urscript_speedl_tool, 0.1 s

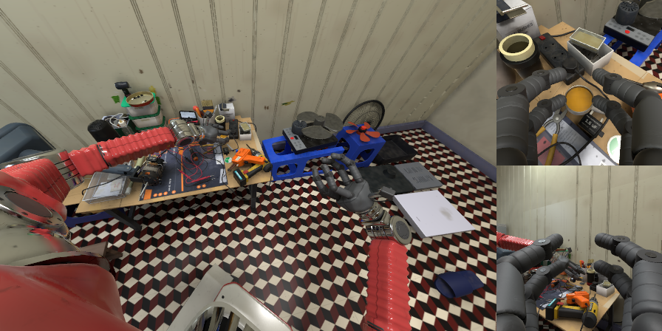R 215 355 290, -67 -42 61, 68 -5 73, 35, tips 19 -25 146, 18 26 146, -18 26 146, -18 -26 147. L -116 506 610, 51 54 67, 80 0 -60, 28, tips 19 22 146, 18 -22 147, -18 -23 147, -18 24 147. Camera 955, 0 78 63, 100 0 0

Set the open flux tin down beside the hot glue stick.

speedl(in_tool([0.000, 0.000, 0.000, 0.00, 0.00, 0.00]), a=5) # right
rq_move(184) # right
set_thumb([0.000, 0.000, 0.000]) # right
set_index([0.000, 0.000, 0.000]) # right
set_middle([0.000, 0.000, 0.000]) # right
set_ring([0.000, 0.000, 0.000]) # right
speedl(in_tool([-0.051, -0.019, 0.071, 0.00, 0.00, 0.00]), a=5) # left
rq_move(198) # left
set_thumb([0.000, 0.000, 0.000]) # left
set_index([0.000, 0.000, 0.000]) # left
set_middle([0.000, 0.000, 0.000]) # left
set_ring([0.000, -0.013, 0.001]) # left
